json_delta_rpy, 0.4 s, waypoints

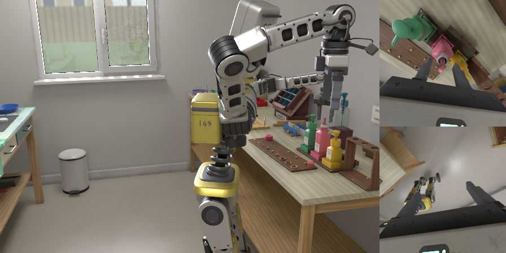R 302 -354 1331, 0 0 -100, 0 -100 0, 110. L 449 455 1066, 0 0 -100, 79 -61 0, 51. Base. Camera 105 -1325 1534, -18 94 -28, 98 18 -1

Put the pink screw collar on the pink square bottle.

{"right": {"position": {"x": -0.1, "y": 0.1, "z": 0.0}}, "left": {"position": {"x": -0.2, "y": 0.2, "z": 11.0}, "rotation": {"roll": 0.0, "pitch": 0.0, "yaw": 0.5}, "grip": 0.56}}
